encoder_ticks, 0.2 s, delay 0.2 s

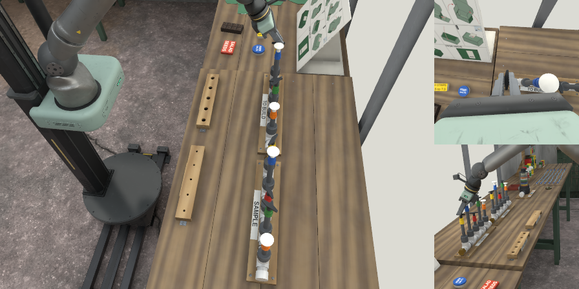R joints -14 41 9 79 -23 30 26, 729 233 221, 53 10 -84, 18 -98 0, 10. Torso joints 536. Camera 700 -746 959, -13 57 -81, 99 15 -5
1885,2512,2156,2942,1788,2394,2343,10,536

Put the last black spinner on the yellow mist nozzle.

1884,2512,2155,2943,1788,2392,2344,30,536
